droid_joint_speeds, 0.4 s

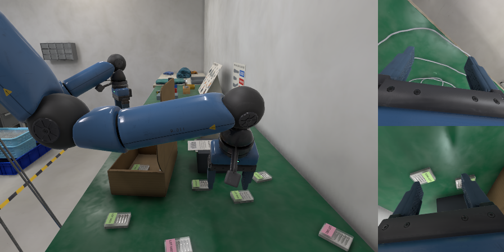R joints 32 25 75 21 -99 -83, 554 -414 73, 18 30 -94, -82 58 2, 72. L joints -2 11 104 0 -115 2, 491 200 107, 0 0 -100, 0 100 0, 94. Torso joints 713. Base. Camera 232 -735 381, 52 79 -34, 83 -55 -1

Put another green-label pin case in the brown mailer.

[-0.11, 0.48, -1.12, -0.02, 0.57, -0.42, 0.23, 0.00, 0.00, 0.01, 0.00, 0.00, 0.00, 0.00, 0.000, 0.000, 0.000, 0.000]
